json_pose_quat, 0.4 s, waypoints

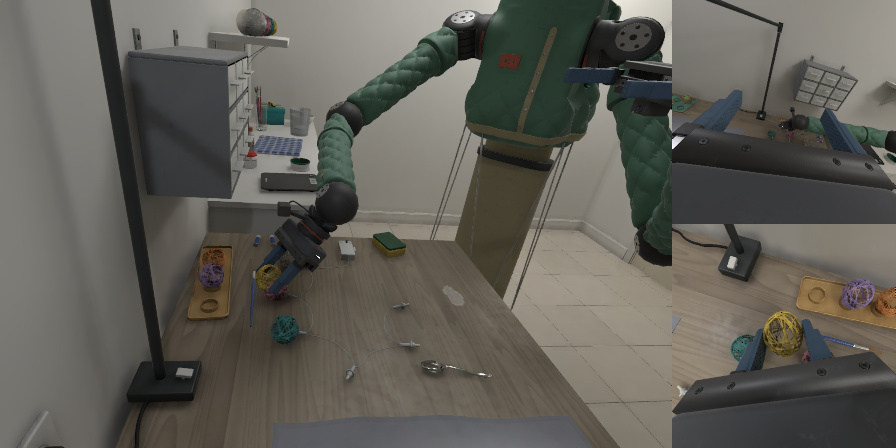R 1047 -147 106, 61 -28 -74, -28 -95 14, 49. L 802 266 540, 70 -71 -7, -71 -70 5, 110. Camera 1479 322 557, -72 -53 -44, -62 78 10
{"right": {"position": [1.047, -0.147, 0.106], "rotation": [0.113, 0.928, -0.107, 0.340], "gripper": 0.049}, "left": {"position": [0.802, 0.266, 0.540], "rotation": [0.281, 0.681, -0.267, 0.621], "gripper": 0.110}}

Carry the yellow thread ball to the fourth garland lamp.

{"right": {"position": [0.974, -0.047, 0.104], "rotation": [-0.025, 0.937, -0.045, 0.346], "gripper": 0.048}, "left": {"position": [0.803, 0.266, 0.540]}}
